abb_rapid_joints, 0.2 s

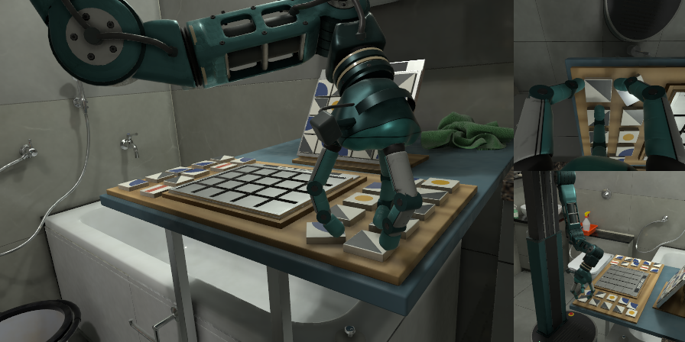R joints 30 15 84 -41 -94 -103, 377 -261 44, -5 0 -100, 39 92 -2, 52, tips 0 -35 153, 29 17 153, -29 17 153. Torso joints 811. Base. Camera 43 -473 211, 62 75 -24, 75 -65 -8
MoveAbsJ [30.3,15.5,83.7,-41.0,-94.0,-103.1], vmax, fine, tool0;
g_MoveTo 51.9;
Set_thumb [0.0,-34.7,152.5];
Set_index [29.5,17.0,152.7];
Set_middle [-29.5,17.0,152.7];
Set_torso [811.3];
Set_base [0.0,0.0,0.0];

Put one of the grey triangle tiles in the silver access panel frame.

MoveAbsJ [30.3,15.4,81.6,-41.0,-92.3,-101.5], vmax, fine, tool0;
g_MoveTo 44.7;
Set_thumb [0.0,-30.7,152.5];
Set_index [25.5,14.5,152.7];
Set_middle [-25.5,14.5,152.8];
Set_base [0.2,0.0,0.0];
